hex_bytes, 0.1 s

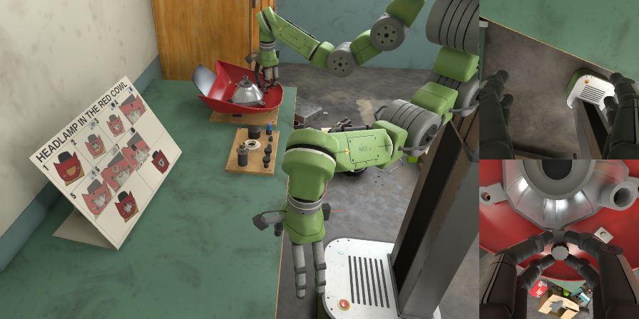R 92 672 1351, 0 100 0, -48 0 88, 12, tips 19 -14 147, 18 14 146, -18 14 147, -18 -14 147. L 103 605 462, 0 100 0, -20 0 98, 126, tips 18 74 147, 18 -74 147, -18 -74 147, -18 74 147. Base. Camera 730, -1 61 79, 100 2 0

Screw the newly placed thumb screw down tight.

8008067FC7FD7FB79BE40800800800800800800800800800800800800800800800800800800000800800800800800800800800800800800800800800800
